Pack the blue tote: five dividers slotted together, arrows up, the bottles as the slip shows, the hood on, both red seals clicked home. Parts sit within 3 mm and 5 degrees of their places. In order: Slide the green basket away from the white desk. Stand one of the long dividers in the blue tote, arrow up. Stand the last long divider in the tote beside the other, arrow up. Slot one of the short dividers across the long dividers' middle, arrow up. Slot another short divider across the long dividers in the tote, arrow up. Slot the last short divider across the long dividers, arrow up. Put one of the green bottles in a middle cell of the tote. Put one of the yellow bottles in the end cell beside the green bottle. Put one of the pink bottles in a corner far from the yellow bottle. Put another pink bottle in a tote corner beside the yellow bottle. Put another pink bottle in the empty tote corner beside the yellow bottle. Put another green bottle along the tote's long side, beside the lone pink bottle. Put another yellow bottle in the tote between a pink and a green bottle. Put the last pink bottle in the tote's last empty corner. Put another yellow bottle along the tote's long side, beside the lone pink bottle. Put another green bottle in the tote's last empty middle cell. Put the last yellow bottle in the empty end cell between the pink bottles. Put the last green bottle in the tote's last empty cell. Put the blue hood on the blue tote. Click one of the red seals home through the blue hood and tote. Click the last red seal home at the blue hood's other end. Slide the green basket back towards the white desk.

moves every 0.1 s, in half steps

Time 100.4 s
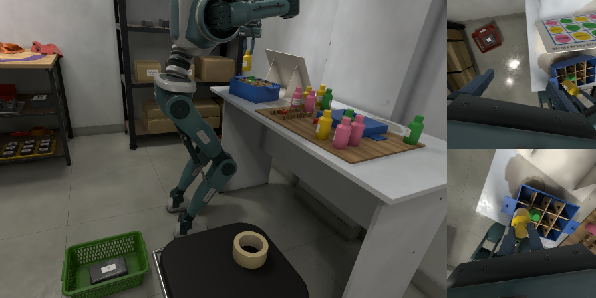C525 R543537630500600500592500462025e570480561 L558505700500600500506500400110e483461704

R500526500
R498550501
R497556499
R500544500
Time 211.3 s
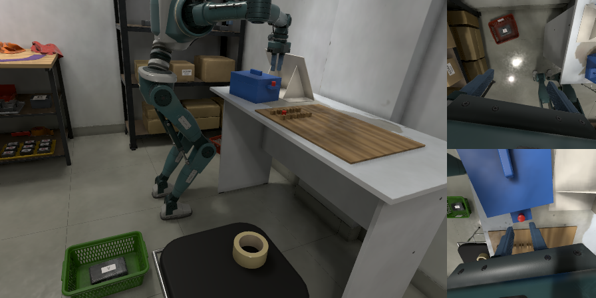C525 R573549585500600500582499557032e535487521 L519505747500600500514500401110e444460745

R501504468500502500508
R505506430500506500500
R506510398500508500500
R508510384500508500500
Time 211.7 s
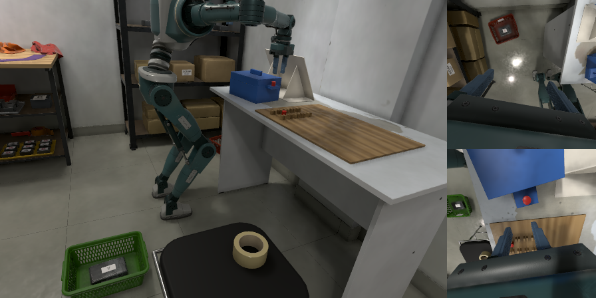C525 R574551570500600501584499554040e528490514 L519505747500600500514500401110e444460745

R509512376498510501500
R508512375497510499500
R507510377497510499500
R508510384500510500500
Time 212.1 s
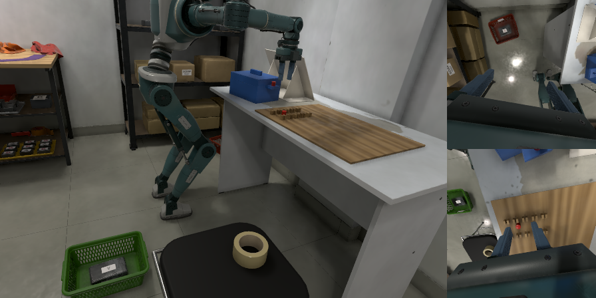C525 R576553544500600500588500548040e514494504 L519505747500600500514500401110e444460745

R507508404500508500500
R505506427
R502504461498502501500
hold
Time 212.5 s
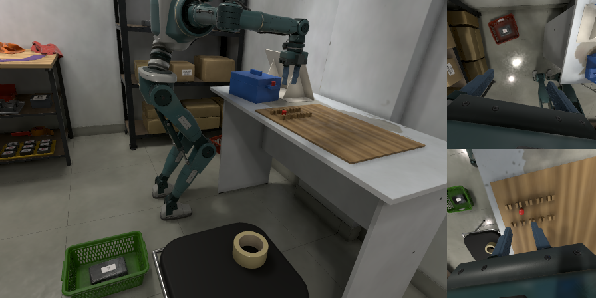C525 R576555531500600500589500545040e508496501 L519505747500600500514500401110e444460745

R500500500
hold
R500504500499500498494
R501532502
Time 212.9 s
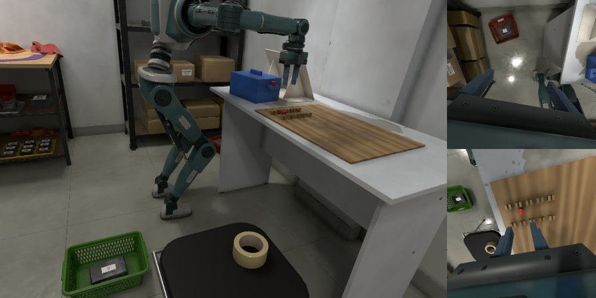C525 R576555531500600500589500545034e508496501 L519505747500600500514500401110e444460745

R500564500
R502582499
R501588502
R501586502
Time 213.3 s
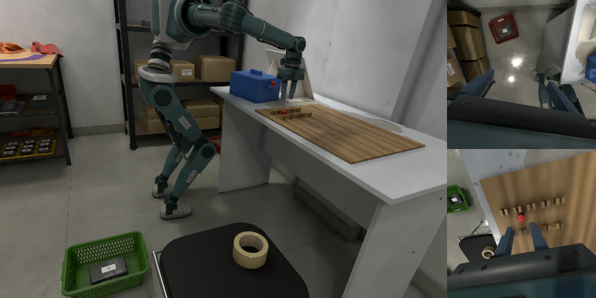C525 R577573531500600499589500545034e510496502 L519505747500600500514500401110e444460745

R500582500
R500572500
R500558500502500499476
R500534500
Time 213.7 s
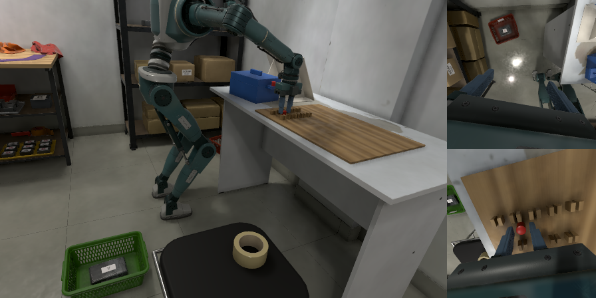C525 R577586531500600500589500545027e515498505 L519505747500600500514500401110e444460745

R500514500
hold
hold
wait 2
R500466500
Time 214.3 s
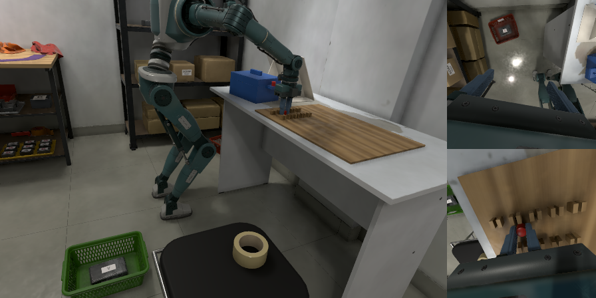C525 R577587531501600500589499545019e515498505 L519505747500600500514500401110e444460745

R500428500
R500394500
R498382501
R494378514
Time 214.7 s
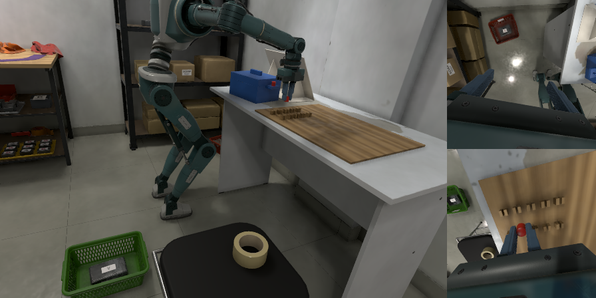C525 R577568532501600500589499545019e509496502 L519505747500600500514500401110e444460745

R487386536
R475416569499498503500
R464452597499496503500
R458480616499494503500
